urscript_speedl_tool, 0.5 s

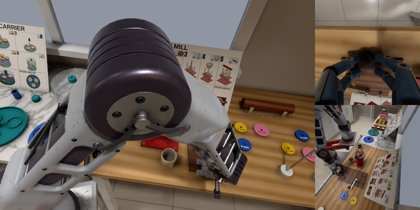R 246 683 293, 15 93 35, -99 12 11, 31, tips 18 -24 147, 18 23 147, -18 24 147, -18 -24 147. Base. Camera 708, 5 75 66, 100 -7 0

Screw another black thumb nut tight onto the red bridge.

speedl(in_tool([0.000, -0.001, 0.005, -0.10, 0.15, 0.01]), a=5)
rq_move(188)
set_thumb([0.000, 0.000, 0.000])
set_index([0.000, 0.000, 0.000])
set_middle([0.000, 0.000, 0.000])
set_ring([0.000, 0.000, 0.000])
set_base([0.000, 0.000, 0.000])
